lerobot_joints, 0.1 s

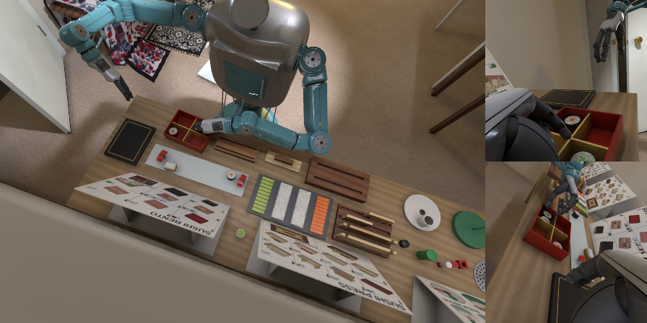R joints 61 84 -30 96 119 -87 -57, 453 -422 136, 0 0 -100, 34 94 0, 96, tips 15 -12 123, 21 106 124, 4 106 125. L joints 71 32 -69 121 58 -44 50, 429 -73 69, -25 -58 -78, -73 64 -24, 23, tips 15 -21 124, 15 -73 125, 6 -43 74. Torso joints 170. Base. Camera 879 235 969, -37 -9 -92, -39 92 7
{"right_j1.pos": 61.0, "right_j2.pos": 83.8, "right_j3.pos": -29.6, "right_j4.pos": 95.8, "right_j5.pos": 119.0, "right_j6.pos": -87.1, "right_j7.pos": -56.9, "right_grip.pos": 100, "right_thumb_x.pos": 15.0, "right_thumb_y.pos": -12.0, "right_thumb_z.pos": 123.1, "right_index_x.pos": 21.2, "right_index_y.pos": 105.6, "right_index_z.pos": 124.3, "right_middle_x.pos": 4.0, "right_middle_y.pos": 106.3, "right_middle_z.pos": 125.3, "left_j1.pos": 70.9, "left_j2.pos": 32.0, "left_j3.pos": -68.8, "left_j4.pos": 121.4, "left_j5.pos": 57.9, "left_j6.pos": -44.2, "left_j7.pos": 50.0, "left_grip.pos": 23, "left_thumb_x.pos": 15.3, "left_thumb_y.pos": -20.7, "left_thumb_z.pos": 124.1, "left_index_x.pos": 15.3, "left_index_y.pos": -73.4, "left_index_z.pos": 125.1, "left_middle_x.pos": 6.4, "left_middle_y.pos": -43.2, "left_middle_z.pos": 74.1, "t1.pos": 170.4, "forward.pos": 0.0, "left.pos": 0.0, "turn_left.pos": 0.0}

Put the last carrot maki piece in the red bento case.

{"right_j1.pos": 61.0, "right_j2.pos": 83.8, "right_j3.pos": -29.6, "right_j4.pos": 95.8, "right_j5.pos": 119.0, "right_j6.pos": -87.2, "right_j7.pos": -56.9, "right_grip.pos": 100, "right_thumb_x.pos": 15.0, "right_thumb_y.pos": -12.0, "right_thumb_z.pos": 123.1, "right_index_x.pos": 20.2, "right_index_y.pos": 105.6, "right_index_z.pos": 124.3, "right_middle_x.pos": 4.0, "right_middle_y.pos": 98.3, "right_middle_z.pos": 125.3, "left_j1.pos": 70.9, "left_j2.pos": 32.0, "left_j3.pos": -68.8, "left_j4.pos": 121.4, "left_j5.pos": 57.9, "left_j6.pos": -44.2, "left_j7.pos": 50.0, "left_grip.pos": 23, "left_thumb_x.pos": 15.5, "left_thumb_y.pos": -20.5, "left_thumb_z.pos": 124.1, "left_index_x.pos": 15.3, "left_index_y.pos": -72.8, "left_index_z.pos": 125.0, "left_middle_x.pos": 6.3, "left_middle_y.pos": -43.3, "left_middle_z.pos": 73.7, "t1.pos": 170.4, "forward.pos": 0.0, "left.pos": 0.0, "turn_left.pos": 0.0}
